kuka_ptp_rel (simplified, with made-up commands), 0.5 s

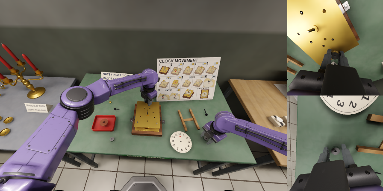R joints 75 84 74 119 -87 -76 -55, 373 -361 15, 0 0 -100, 89 45 0, 38. L joints 88 -1 74 53 -55 -91 -149, 577 -29 95, 0 0 -100, 76 65 0, 23. Torso joints 804. Base. Head 0 50. Camera 127 0 695, 64 0 -77, 0 -100 0

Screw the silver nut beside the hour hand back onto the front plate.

R: PTP_REL {A1 0.01, A2 0.09, A3 0.00, A4 0.16, A5 -0.08, A6 -0.02, A7 0.10}
L: PTP_REL {A1 0.10, A2 0.21, A3 -0.03, A4 0.43, A5 -0.07, A6 0.08, A7 0.02}
L: GRIP(38.3)
